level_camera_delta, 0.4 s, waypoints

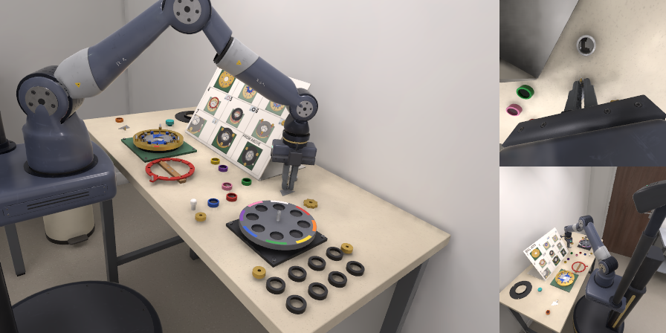R 147 453 860, -1 100 -1, 100 1 3, 8. Base. Camera 468, 4 43 90, 100 -9 0

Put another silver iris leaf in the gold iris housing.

R492452504500500500492 B500500500
